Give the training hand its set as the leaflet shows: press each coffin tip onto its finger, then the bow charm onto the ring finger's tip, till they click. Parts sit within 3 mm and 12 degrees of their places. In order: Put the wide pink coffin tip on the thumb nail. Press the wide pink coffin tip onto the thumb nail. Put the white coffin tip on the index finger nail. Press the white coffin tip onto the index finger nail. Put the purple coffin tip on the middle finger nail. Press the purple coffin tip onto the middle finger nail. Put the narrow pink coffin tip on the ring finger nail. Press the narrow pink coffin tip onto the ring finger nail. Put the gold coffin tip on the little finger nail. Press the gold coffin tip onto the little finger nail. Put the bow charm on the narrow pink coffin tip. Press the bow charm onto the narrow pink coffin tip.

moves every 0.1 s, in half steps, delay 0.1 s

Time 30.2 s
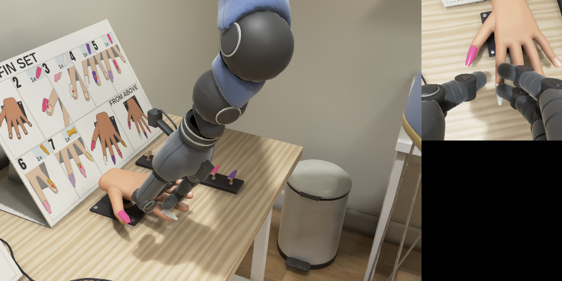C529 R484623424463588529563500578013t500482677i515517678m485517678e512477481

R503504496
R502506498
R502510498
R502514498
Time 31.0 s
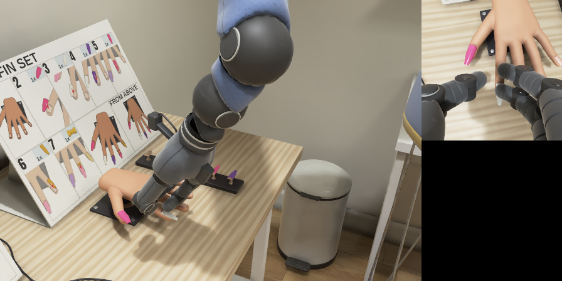C529 R484625424464588530563499578012t500482677i515517678m485516676e511478480

Rm500503503
hold
R502510498t500498500i500502500m500505504
R506498503498494502500
R512484511497486504500m500506504
R525478529497470507500m500507503
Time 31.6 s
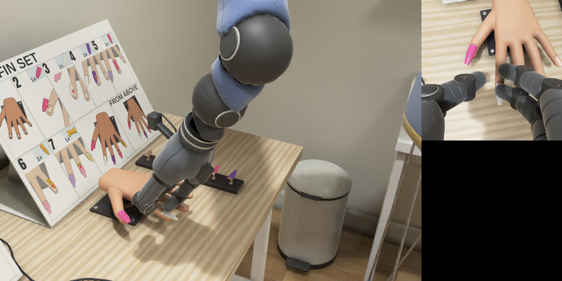C529 R484624425463589528560500580015t500480677i515518678m485517678e511476483

R538476544497454507500m500502500
R550484557497440506500m500498498e505460591
R553492563502432502500e502468606
R552496567504428501500e496484624
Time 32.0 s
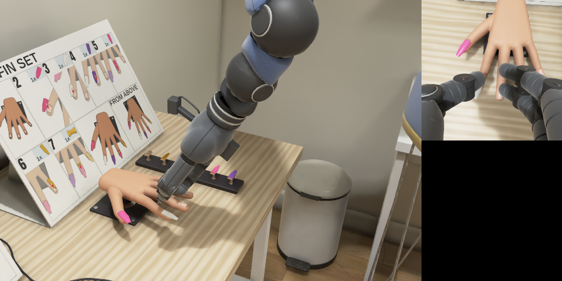C529 R492621434452587511528503596017t500480677i515519678m485520679e513467500

R551498565506428501500e493496641
R547498560506432501500e501498639
R544500555506438499500e507502640
R541498549505444497500e508518656
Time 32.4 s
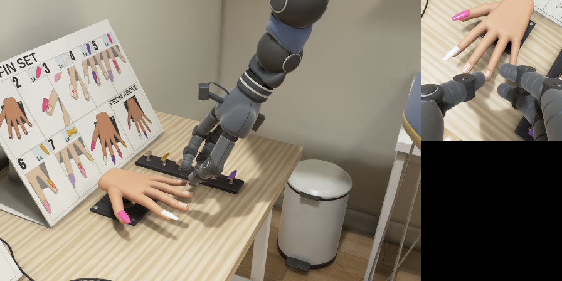C529 R502621447451586489477499597017t500480677i515519678m485519678e514466527

R536500546505448495500e509536671
R532502545505450493500e517546673
R534506545511448486500e524542658
R534508543516446479500e523556643
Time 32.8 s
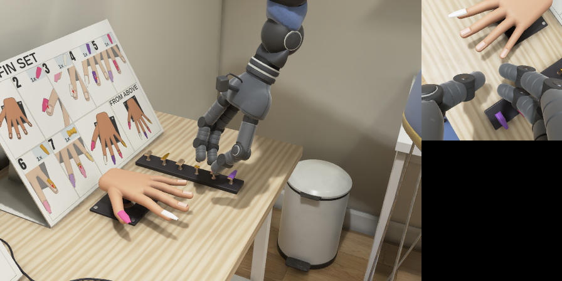C529 R509621457461589476442496581017t500480677i515519678m485519678e517472558

R531510539523452474500e509562602
R524514531530460473500e494536531
R520518522534468474500
R515518515533474478500
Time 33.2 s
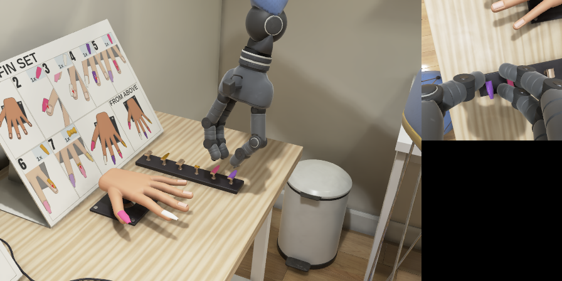C529 R516624466484597483418496557017t500480677i515519678m485519678e517478567

R512518511530482483500
R509520508523488488500
R505518505516494493500
R504512503
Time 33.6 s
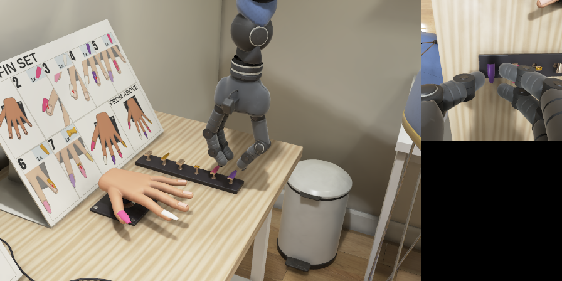C529 R519629469496600500411496545017t500480677i515519678m485519678e513477554

R502504500502500498500
hold
hold
R503510496502498500500
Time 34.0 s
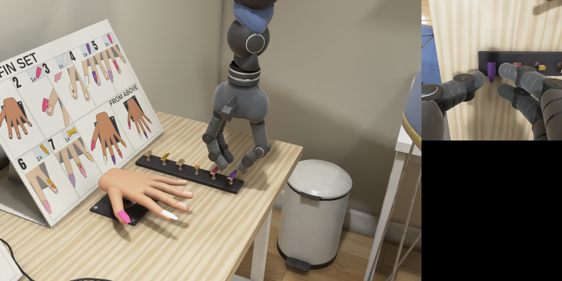C529 R519630469497600501411497545017t500480677i515519678m485519678e512478554

R501522494
R501524496
R500516498e487536514
R502510498e487542524
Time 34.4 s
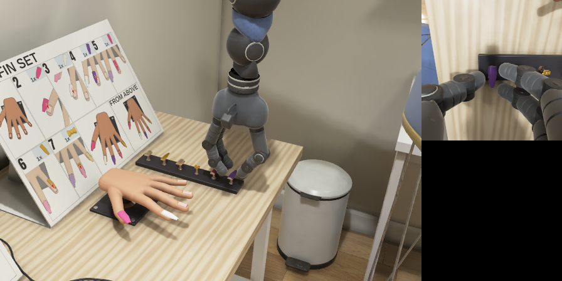C529 R518634469497600502410496544017t500480677i515519678m485519678e509483552

R502506498e490538522
Re495520515
hold
hold
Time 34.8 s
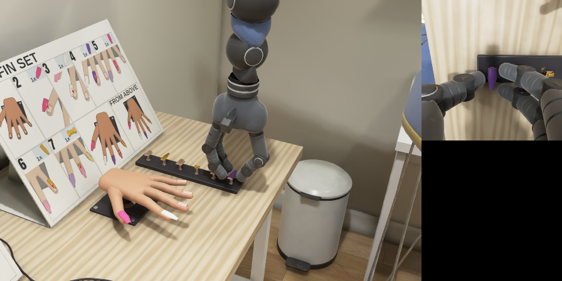C529 R519636469497600502410497544017t500480677i515519678m485519678e508487555

hold
Rt500505500i500496500m500496500
Rm500495500
Rt500506500i500495500m500495500
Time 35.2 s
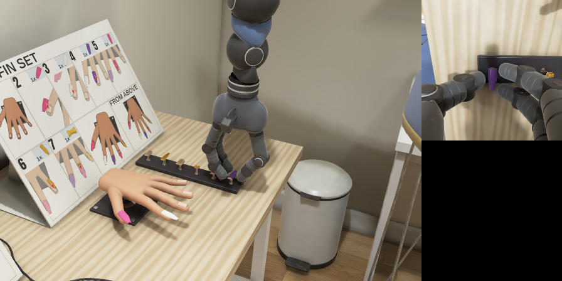C529 R519636469497600502410496544013t500482677i515517678m485517678e508487555

R502498498t500506500i500495500m500495500
Rt500501500i500499500m500495500
Rt500502499i500499499m500499499
Rt500503498i500498499m500499499
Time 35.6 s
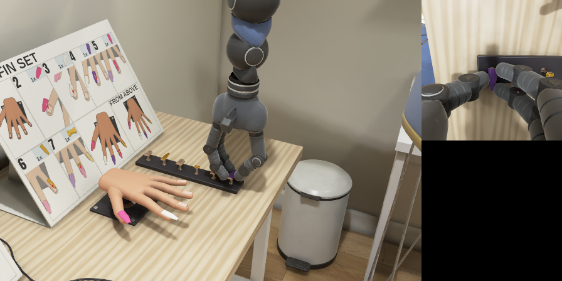C529 R519635469497600502410496544007t500485677i515515679m485513679e508487554

hold
hold
Rt500502499
R502492498498500502500
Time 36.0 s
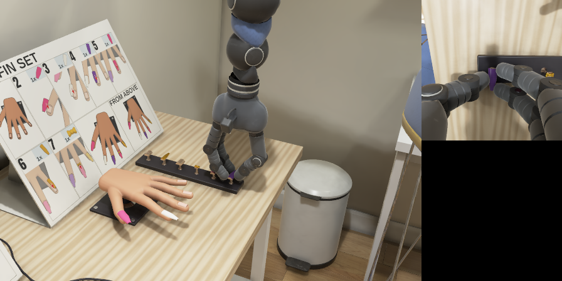C529 R519636469497600502410496544006t500486677i515515678m485514678e508487554

R500480498493502503500
R499470496489506506500
R500466492480510510500
R498466487473516515500
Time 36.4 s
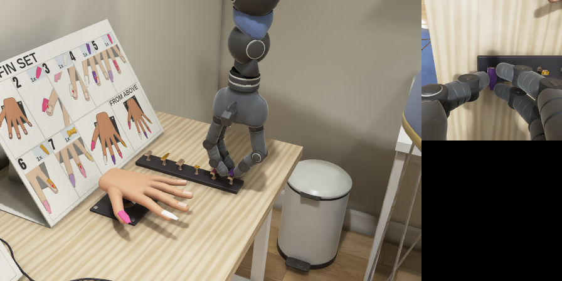C529 R518631468494600496412496547006t500486677i515515678m485514678e512486563

R494468487468522520500e531520590
R490472480465526524500e528524577
R489476473466532526500e514530552
R488480469470538527500e495522505
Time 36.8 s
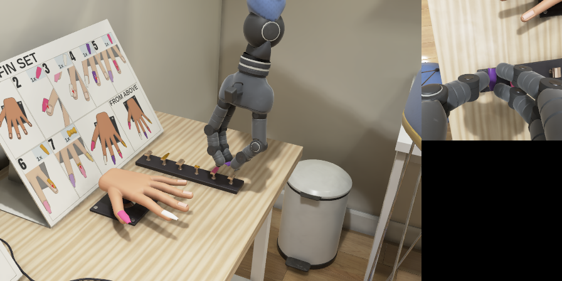C529 R516625464477594476422497562006t500486677i515515678m485514678e516489576

R483484462479546524500e468508447
R482488456486548518500e449512396
R483492454491546513500e445516375
R483496460497544507500e452514370
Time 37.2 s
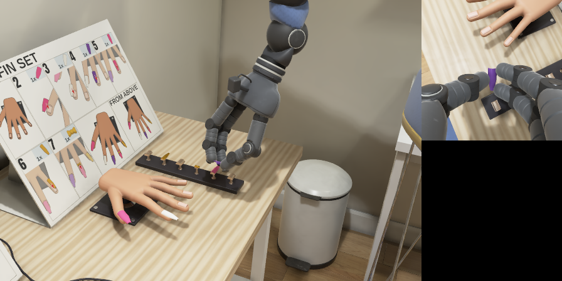C529 R511622456455586474446497584006t500486677i515515678m485514678e508491558

R483496462499544504500e465498357
R481498460502548502500e478476343
R480498455502550502500e488470343
R479498453502552498500e504460352
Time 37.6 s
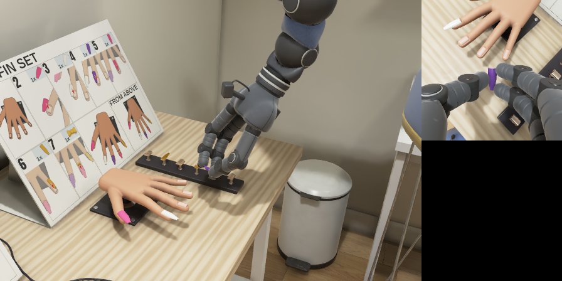C529 R507622449447584489477498597006t500486677i515515678m485514678e503487527

R475496450502556490500e526430365
R471496450501558482500e538424391
R472494454497552473500e520464461
R475496462493544464500e495508527
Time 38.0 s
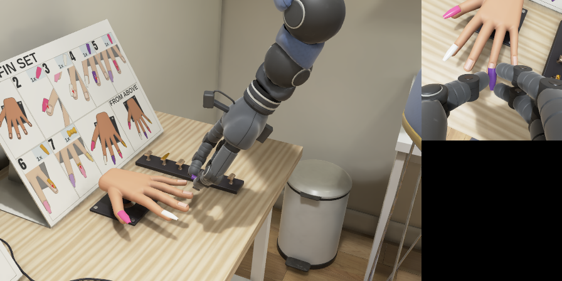C529 R501622439455589510517497599006t500486677i515515678m485514678e508475506

R477496473487536461500e480534563
R480500478485530460500
R485504483485524464500
R489506486486520469500e474568570
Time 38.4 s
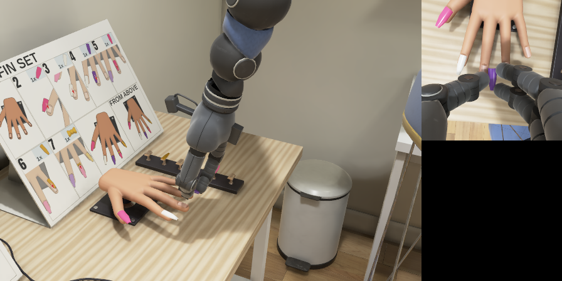C529 R497622434484598511541497591006t500486677i515515678m485514678e504482518

R494510489488514477500e477564557
R495514493491508484500
R499510496494504491500
R500504498
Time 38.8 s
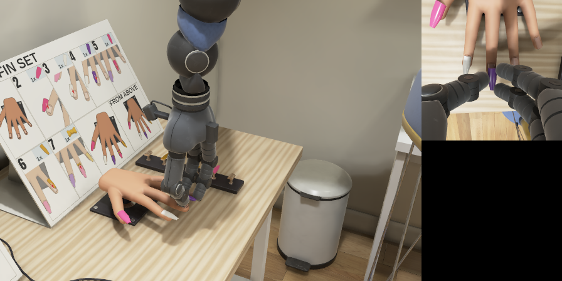C529 R496625432500600504548496587006t500486677i515515678m485514678e501492527

hold
R503500496
hold
hold
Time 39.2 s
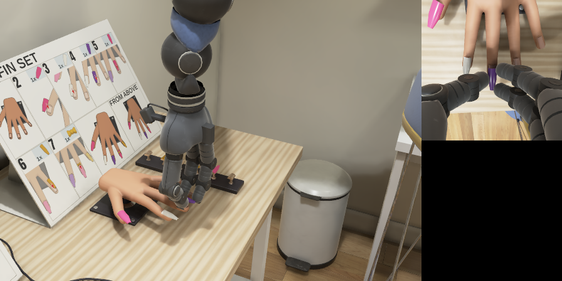C529 R496626432501600503549497587006t500486677i515515678m485514678e501492527

R502504500502502500500
R504512501
R504512499
R502508498
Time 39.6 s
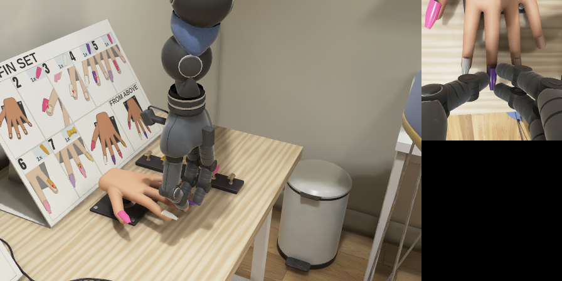C529 R496628432501600504550496587006t500486677i515515678m485514678e500494526

R500504498
hold
hold
R502498498
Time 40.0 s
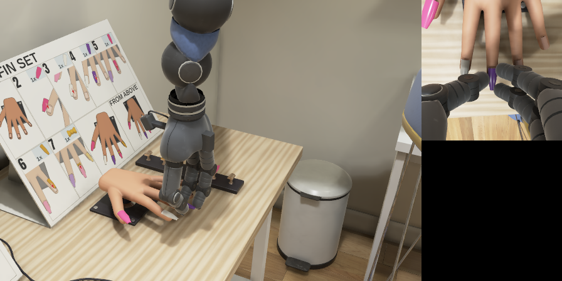C529 R496629432501600504550496587006t500486676i515514678m485514678e500494526

hold
hold
Rt500501500
Rt500499500i500500501m500499500
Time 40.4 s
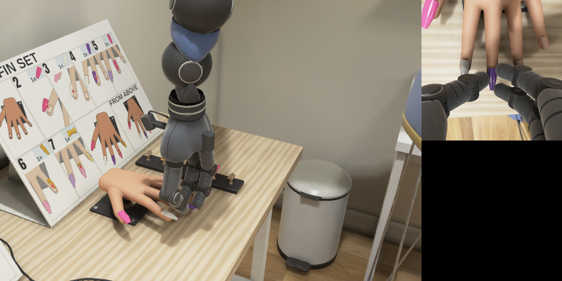C529 R496629432501600504550496587006t500486676i515514678m485514678e500494526

Rt500498500i500502500m500502500
Rt500497500i500503500m500503500
Rt500497500i500504500m500504500
Rt500497500i500502500
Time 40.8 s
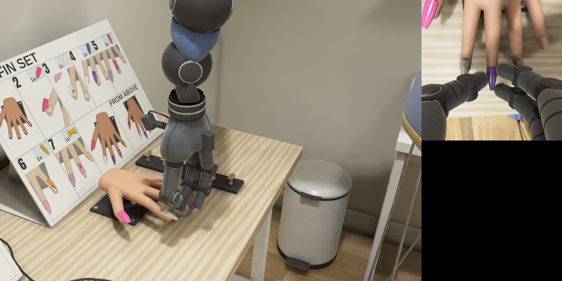C529 R496629432501600504550496587010t500483677i515516678m485516678e500494526

hold
hold
R502494498501500504500
R502490498504500509500
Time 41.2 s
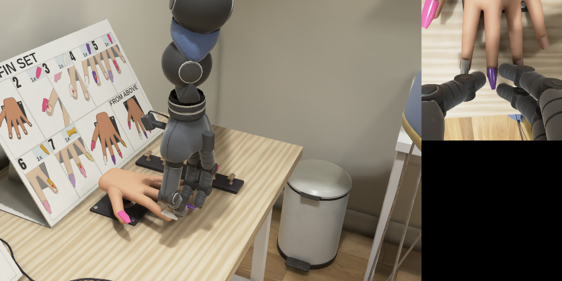C529 R496629432501600504550496587015t500481677i515518678m485518678e500494526

R503484496509500518500
R499478494511500525500
R498478491515498529500
R491480492516498532500
